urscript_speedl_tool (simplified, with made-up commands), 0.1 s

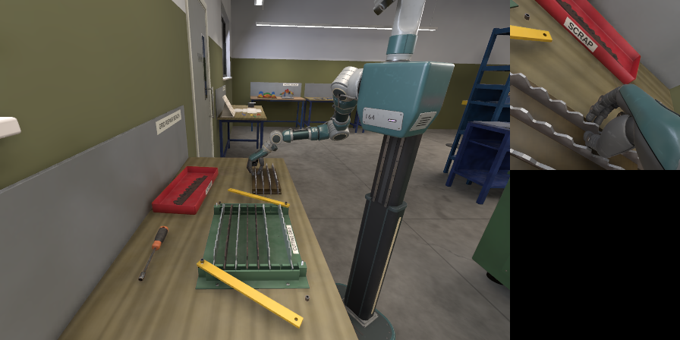R 14 504 1195, 0 100 0, -100 0 -4, 15, tips 15 32 124, 24 61 126, 7 62 125, -10 40 66, -22 39 59. Base. Camera 553, 1 38 93, 100 -2 0

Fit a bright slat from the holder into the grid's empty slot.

speedl(in_tool([0.000, 0.000, 0.000, 0.00, 0.00, 0.00]), a=5)
rq_move(222)
set_thumb([0.000, 0.021, 0.000])
set_index([0.000, -0.030, -0.005])
set_middle([0.000, -0.025, 0.000])
set_ring([0.000, 0.000, 0.000])
set_little([0.000, 0.000, 0.000])
set_base([0.000, 0.000, 0.00])
